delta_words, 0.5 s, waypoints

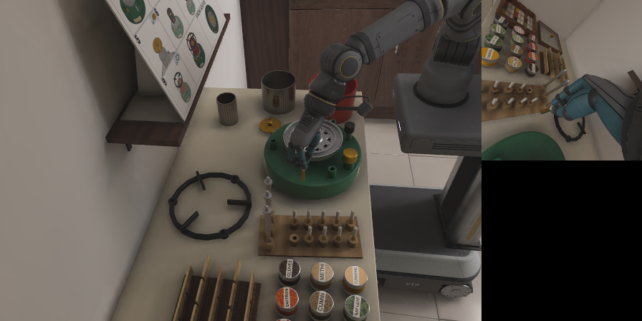R 81 599 568, -1 100 -1, -76 -1 -65, 0, tips 13 31 104, 20 42 105, 6 45 105. Base. Camera 775, -6 71 70, 100 9 0

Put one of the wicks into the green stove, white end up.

R right 75 up 15 away 135 ccw 1 tipright 1 close 1t500503499i500500499m500498499 B500499500
